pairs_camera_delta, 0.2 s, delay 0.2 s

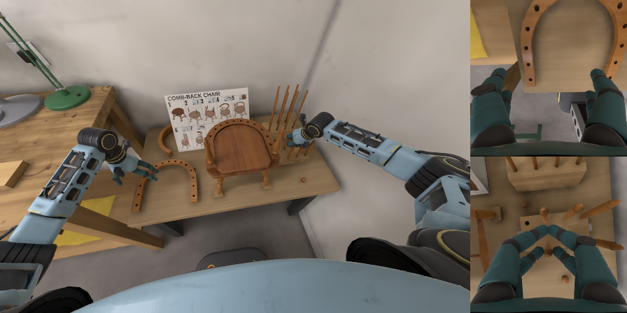R 283 -70 751, -3 17 98, 100 -6 5, 0, tips 19 -7 131, 19 6 132, -19 14 131, -19 -15 131. L -388 81 626, 0 58 81, 99 -11 8, 112, tips 19 66 131, 19 -66 131, -19 -66 131, -19 66 131. Base. Head -8 54. Camera 717, 0 -58 -81

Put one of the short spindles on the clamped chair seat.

R: position x=+0 y=-6 z=-9 thumb thumb_x=+0 thumb_y=+2 thumb_z=-2 index index_x=+0 index_y=-6 index_z=-3 middle middle_x=+0 middle_y=-8 middle_z=-2 ring ring_x=+0 ring_y=+7 ring_z=-2 | L: position x=+0 y=+0 z=+0 | base forward=+0 left=+0 turn_left=+0.0
